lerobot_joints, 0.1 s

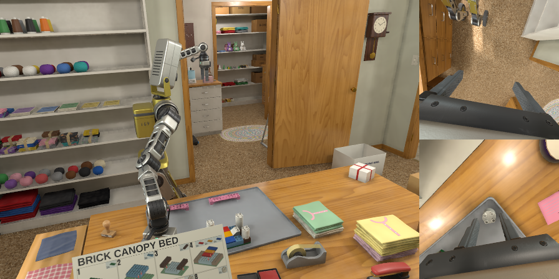R joints -47 47 80 42 -125 84 30, -78 -741 44, 0 0 -100, -90 43 0, 45. L joints -14 138 35 80 136 -106 19, 386 338 527, 0 0 -100, 0 100 0, 110. Torso joints 429. Base. Camera -92 -1557 795, 24 91 -35, 96 -27 -4
{"right_j1.pos": -47.0, "right_j2.pos": 47.4, "right_j3.pos": 79.5, "right_j4.pos": 42.5, "right_j5.pos": -125.3, "right_j6.pos": 84.2, "right_j7.pos": 29.5, "right_grip.pos": 40, "left_j1.pos": -14.3, "left_j2.pos": 138.4, "left_j3.pos": 34.5, "left_j4.pos": 80.4, "left_j5.pos": 135.7, "left_j6.pos": -106.2, "left_j7.pos": 18.7, "left_grip.pos": 100, "t1.pos": 428.8, "forward.pos": 0.0, "left.pos": 0.0, "turn_left.pos": 0.0}

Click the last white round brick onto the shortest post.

{"right_j1.pos": -45.6, "right_j2.pos": 48.0, "right_j3.pos": 78.1, "right_j4.pos": 39.4, "right_j5.pos": -125.4, "right_j6.pos": 82.1, "right_j7.pos": 28.2, "right_grip.pos": 40, "left_j1.pos": -14.3, "left_j2.pos": 138.4, "left_j3.pos": 34.5, "left_j4.pos": 80.4, "left_j5.pos": 135.7, "left_j6.pos": -106.2, "left_j7.pos": 18.7, "left_grip.pos": 100, "t1.pos": 428.8, "forward.pos": 0.0, "left.pos": 0.0, "turn_left.pos": 0.0}
